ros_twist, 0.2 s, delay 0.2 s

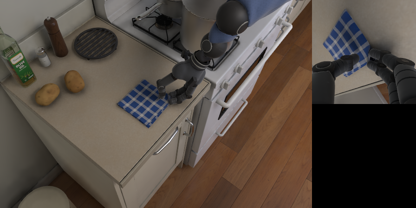R 836 -14 942, 33 34 -88, -60 -64 -48, 19, tips 0 -22 176, 15 21 178, -15 18 178. Camera 498 475 1768, 35 -44 -83, -78 -63 0

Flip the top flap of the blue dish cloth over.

twist: {linear: {x: 0.007, y: 0.003, z: -0.007}, angular: {x: 0.00, y: 0.00, z: 0.00}}
gripper: {position: 0.006}
thumb: {thumb_x: 0.000, thumb_y: 0.013, thumb_z: 0.000}
index: {index_x: 0.000, index_y: -0.011, index_z: 0.000}
middle: {middle_x: 0.000, middle_y: -0.007, middle_z: 0.002}
